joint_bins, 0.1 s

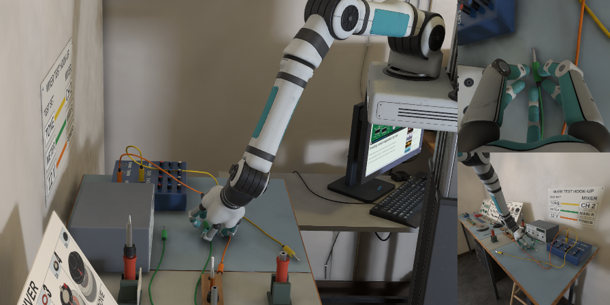R joints -52 70 81 -55 54 -35, 523 328 23, 44 -51 -74, -48 56 -67, 29, tips 0 -25 147, 23 -7 146, 14 18 144, -13 17 145, -23 -7 147. Torso joints 838. Camera 243 1944 853, 14 -92 -36, -99 -16 5

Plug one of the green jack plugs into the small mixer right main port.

128 125 131 128 128 127 81 128 128 128 128 128 128 128 128 128 127 129 128 128 128 128 128
